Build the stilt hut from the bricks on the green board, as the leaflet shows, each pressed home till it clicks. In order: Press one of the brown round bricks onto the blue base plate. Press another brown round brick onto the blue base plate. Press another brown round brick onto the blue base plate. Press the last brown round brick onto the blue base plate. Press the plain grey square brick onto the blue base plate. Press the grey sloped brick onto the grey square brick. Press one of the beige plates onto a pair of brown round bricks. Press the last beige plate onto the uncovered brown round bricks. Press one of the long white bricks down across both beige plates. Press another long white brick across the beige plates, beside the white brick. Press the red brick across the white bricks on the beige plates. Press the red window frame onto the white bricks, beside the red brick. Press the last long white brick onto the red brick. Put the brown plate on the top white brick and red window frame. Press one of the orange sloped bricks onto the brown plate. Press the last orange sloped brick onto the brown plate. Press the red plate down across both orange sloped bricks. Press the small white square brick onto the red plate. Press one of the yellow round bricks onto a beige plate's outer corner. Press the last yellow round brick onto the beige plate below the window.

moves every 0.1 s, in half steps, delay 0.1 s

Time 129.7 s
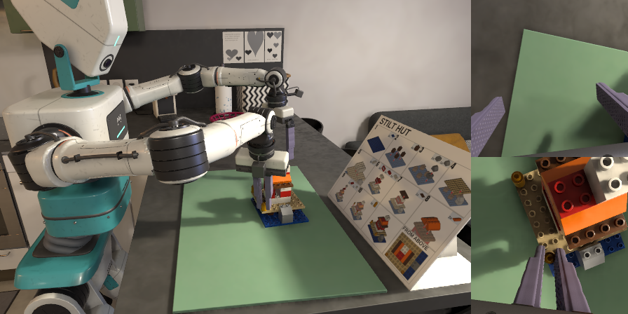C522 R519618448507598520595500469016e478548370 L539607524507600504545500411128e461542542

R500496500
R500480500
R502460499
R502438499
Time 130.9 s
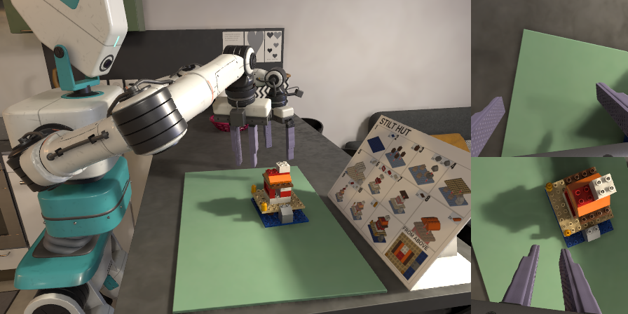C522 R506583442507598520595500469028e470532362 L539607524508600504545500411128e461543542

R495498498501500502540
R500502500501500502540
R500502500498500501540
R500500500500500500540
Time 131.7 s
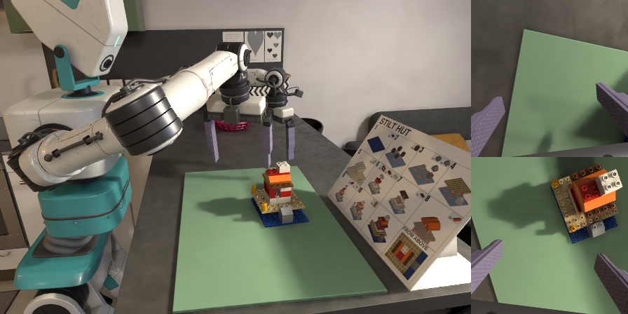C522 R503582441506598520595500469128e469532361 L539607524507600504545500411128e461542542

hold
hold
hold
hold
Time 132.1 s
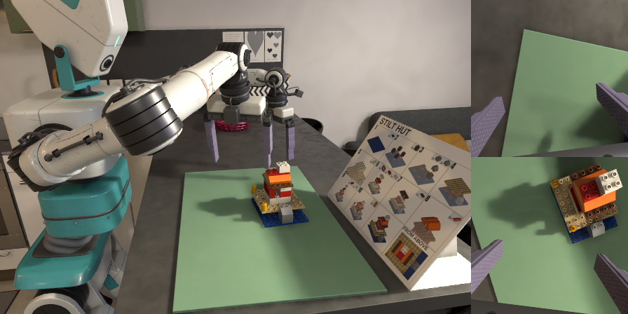C522 R503582441506598520595500469128e469532361 L539607524507600504545500411128e461542542

hold
hold
hold
hold
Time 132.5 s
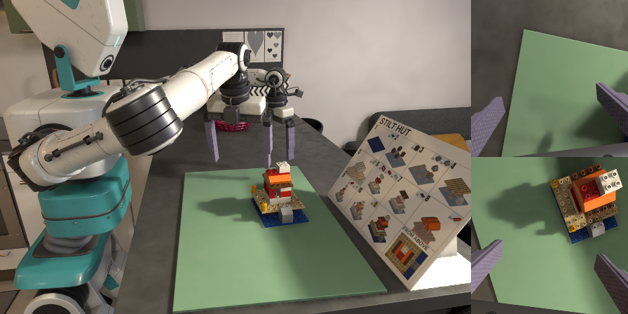C522 R503582441506598520595500469128e469532361 L539607524507600504545500411128e461542542

done
